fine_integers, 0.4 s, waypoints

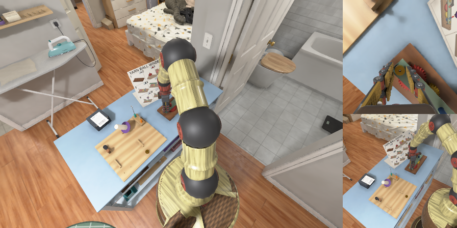R 533 -277 83, -1 0 -100, 81 -59 -1, 32. Base. Camera 31 139 967, 41 -38 -83, -68 -73 0
53290,-27695,8348,-27922,-14238,76,3162,0,0,0

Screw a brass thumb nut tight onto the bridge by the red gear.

53279,-27762,8359,-18916,-25018,14,3165,-3,6,2
